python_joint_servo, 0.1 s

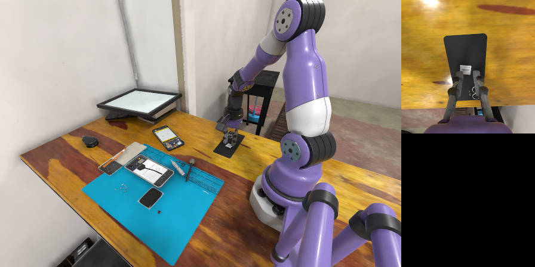R joints 38 22 122 0 36 -128, 217 -169 15, 0 0 -100, 100 0 0, 20. Camera 46 326 422, 43 -69 -59, -85 -53 0
arm.servo_j([0.664, 0.388, 2.130, -0.004, 0.627, -2.229])
arm.gripper.move(0.020)

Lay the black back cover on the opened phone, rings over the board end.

arm.servo_j([0.702, 0.441, 2.070, 0.002, 0.631, -2.269])
